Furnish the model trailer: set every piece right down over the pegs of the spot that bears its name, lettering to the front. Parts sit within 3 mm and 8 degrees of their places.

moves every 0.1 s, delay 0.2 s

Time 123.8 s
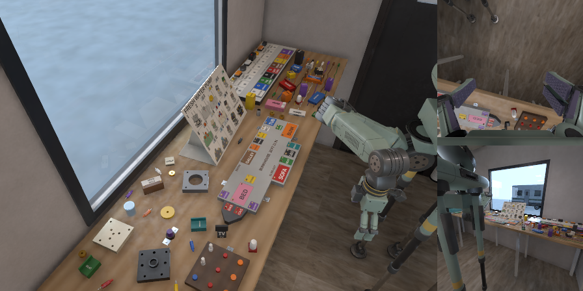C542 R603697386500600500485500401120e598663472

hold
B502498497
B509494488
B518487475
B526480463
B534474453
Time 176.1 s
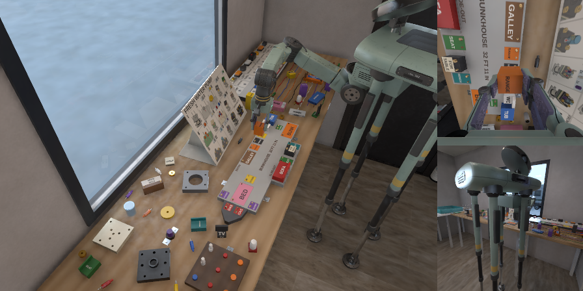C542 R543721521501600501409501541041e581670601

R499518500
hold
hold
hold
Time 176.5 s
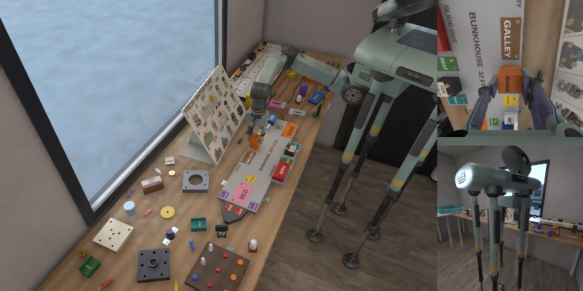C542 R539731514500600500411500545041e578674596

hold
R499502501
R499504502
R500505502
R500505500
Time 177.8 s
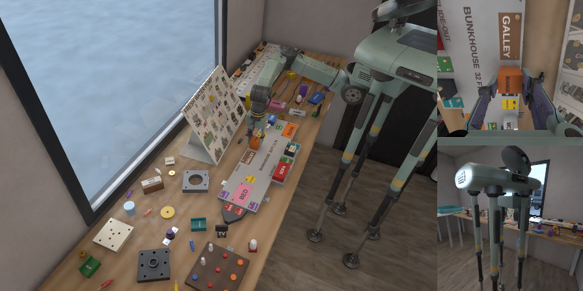C542 R539734515500600500410500545041e577676597

hold
hold
hold
hold
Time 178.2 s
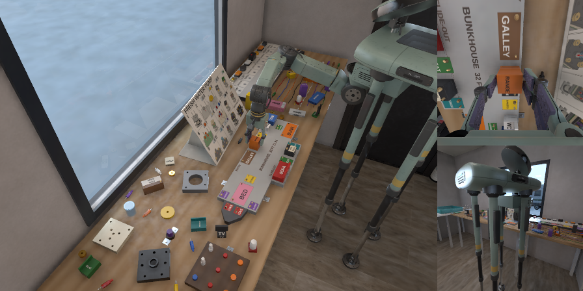C542 R539734515500600500411500545051e577676597

hold
hold
R500488500
R500475501
R500468508
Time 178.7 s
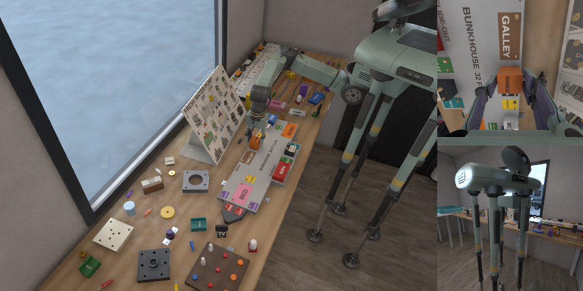C542 R539734515500600500411500545049e577676597

R500467518
R500474535
R501481550
R502487558
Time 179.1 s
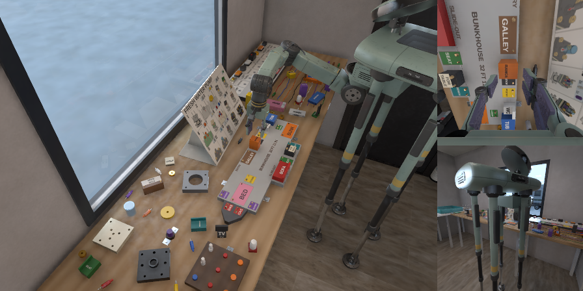C542 R539722519500600500411500545049e580670599

R502490560
R501493559
R501495561501499500500
R501496562
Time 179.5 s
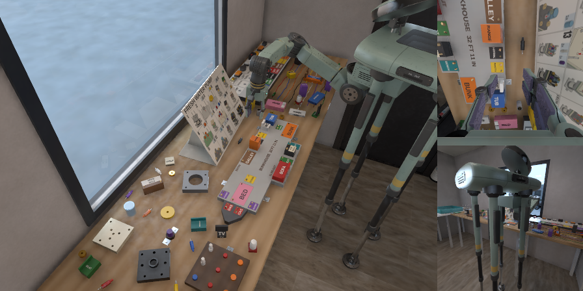C542 R540715542500600499411500545049e591669616

R501496562
R501497561
R501499561
R501503556
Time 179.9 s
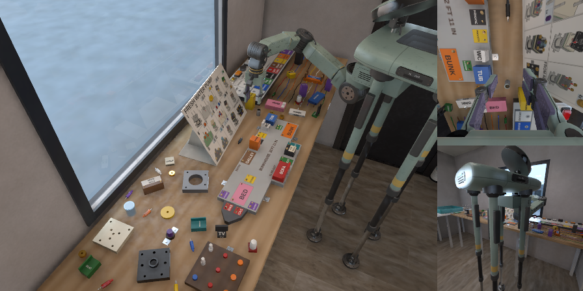C542 R540713569499600499410500544049e603671631

R501509549
R501515533
R500517515
R500512505
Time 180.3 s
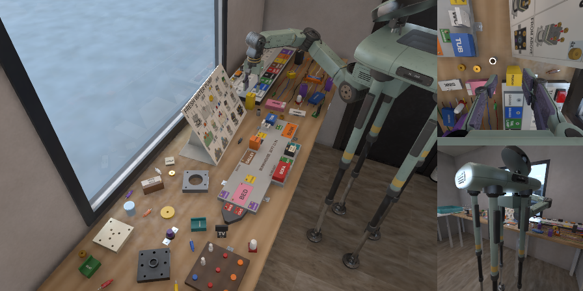C542 R540715593500600500410500544049e615674641

hold
hold
hold
R500512500500501500503
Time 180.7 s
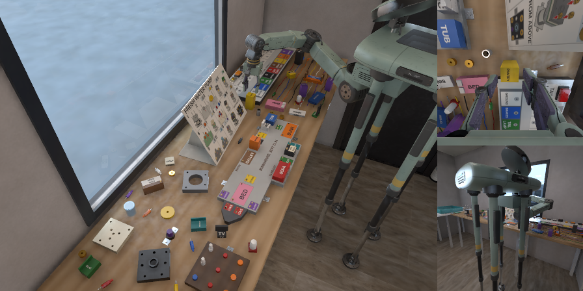C542 R540719598500600500410500545049e617677642

R501524500
R501527500
R500522501
R500513500
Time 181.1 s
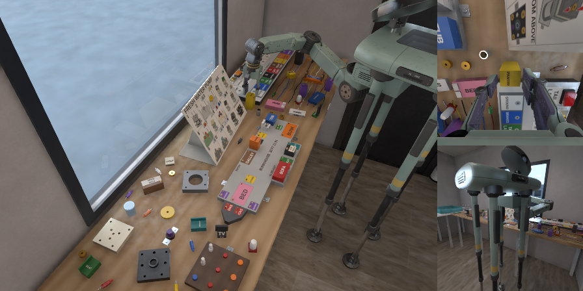C542 R540726598500600500411500545049e617679643

R500504500500501500500
R500500500
R500500500500500500481
hold
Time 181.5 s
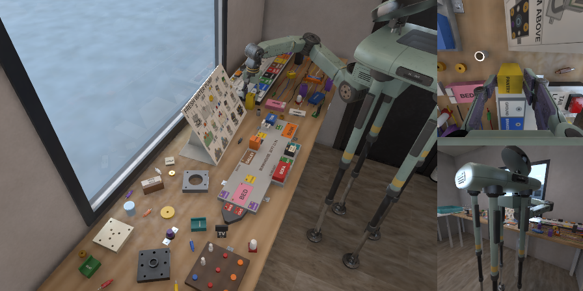C542 R540731598500600500411500546052e617682644

hold
hold
hold
hold
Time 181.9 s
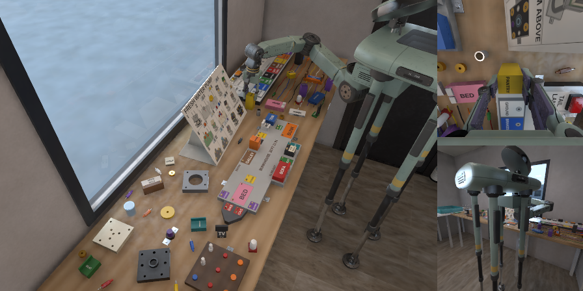C542 R540731598500600500411500546042e617682644

hold
hold
R500486500
R500472500
R501462497
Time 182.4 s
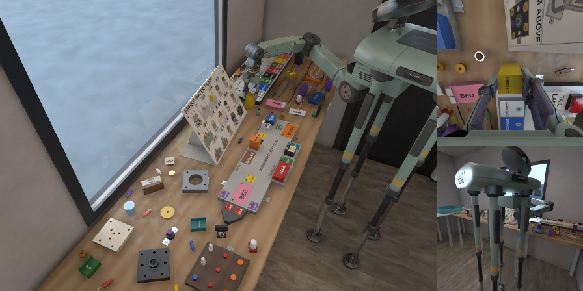C542 R540730598500600500411500546041e617682644

R501459490
R503465473
R506477455e482487485
R508486443
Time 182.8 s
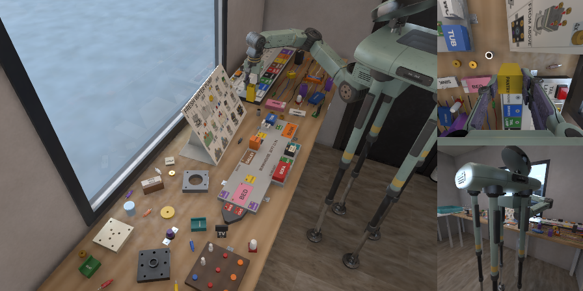C542 R541714595500600500411500546041e616675642

R508492439
R509495436
R509498437499499500500
R509503436
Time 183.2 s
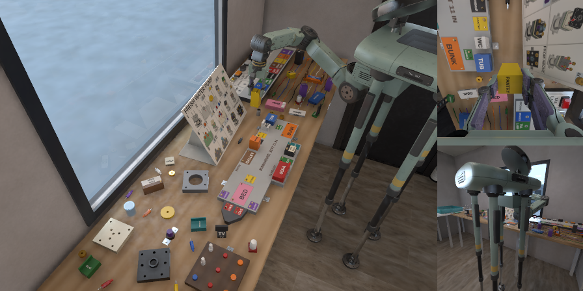C542 R544708570500600501411500546041e608669634

R508507438
R507517448
R505526462
R503530479
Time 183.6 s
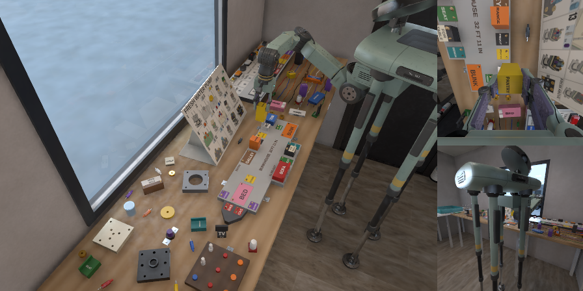C542 R549710543500600500411500545041e596665620

R501526494
R500515501
R499504502500500500500
hold
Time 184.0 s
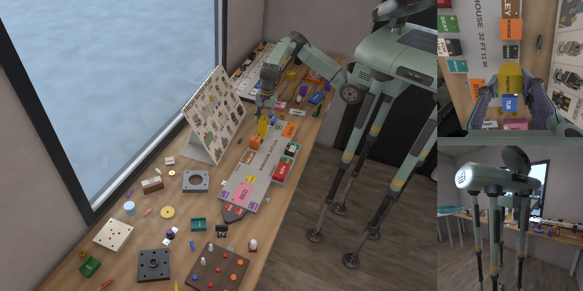C542 R550722535500600500411500545041e590668616

R500500500
hold
R500502500
R500504501500499500500
R501505501
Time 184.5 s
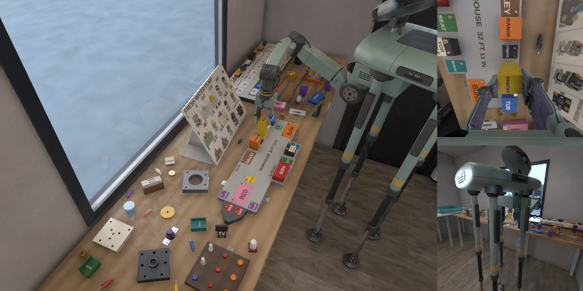C542 R550722535500600500411500545041e590668616

R501505501
R500505500
R500505500
R500504500
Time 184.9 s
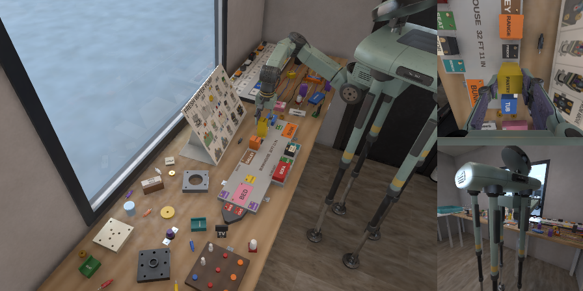C542 R550724536500600500410500544041e590669616

hold
hold
R500501500500500500510
R500501500500500500508
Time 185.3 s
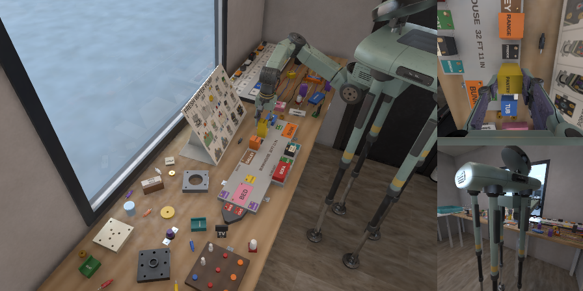C542 R550726536500600500410500544041e590670617

hold
hold
hold
hold
